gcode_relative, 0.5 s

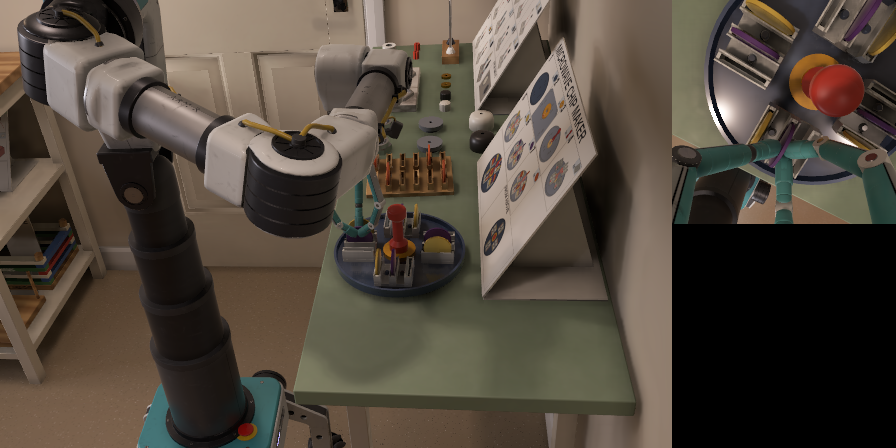R 371 -49 921, 0 1 -100, -6 -100 -1, 2, tips 0 -9 200, 5 3 199, -6 3 200. Base. Camera 498 -1119 1680, -12 81 -57, 99 9 -9

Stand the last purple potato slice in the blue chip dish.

G91 G1 X0.0 Y0.0 Z0.0 A0.0 B0.0 C0.0 S9.2
M100 (thumb) 0.0 -8.3 2.0
M100 (index) 6.8 5.8 2.0
M100 (middle) -6.8 5.9 1.9
